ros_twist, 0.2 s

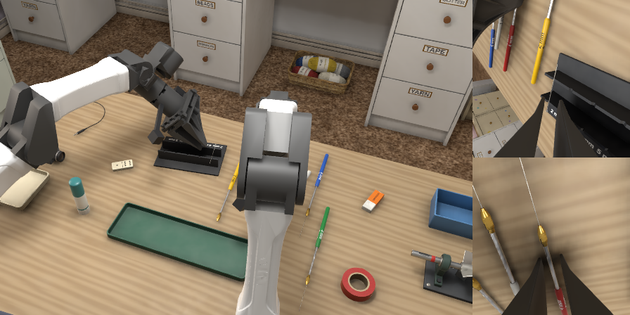R 423 -252 813, 17 -2 -99, 17 98 1, 20. L 514 -78 856, 6 -72 -69, -2 69 -73, 16. Camera -261 -332 1642, 68 15 -71, 23 -97 2

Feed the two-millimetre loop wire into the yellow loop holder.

right_twist: {linear: {x: 0.000, y: 0.000, z: 0.000}, angular: {x: 0.00, y: 0.00, z: 0.00}}
right_gripper: {position: 0.020}
left_twist: {linear: {x: -0.003, y: 0.002, z: -0.009}, angular: {x: 0.01, y: 0.01, z: 0.00}}
left_gripper: {position: 0.016}
